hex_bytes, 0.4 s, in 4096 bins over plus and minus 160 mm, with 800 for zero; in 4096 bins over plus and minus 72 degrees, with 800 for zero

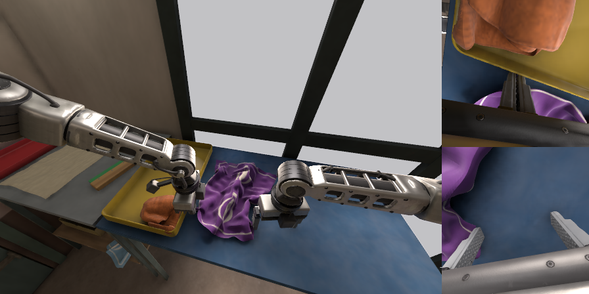R 159 465 212, 3 100 1, 100 -3 4, 104. L -89 455 254, 0 100 0, 7 0 100, 2. Base. Head 0 39. Camera 480, 0 63 78, 100 0 0

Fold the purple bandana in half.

6EF9268178008008000D37E87947FE80D800643F39800800800800800
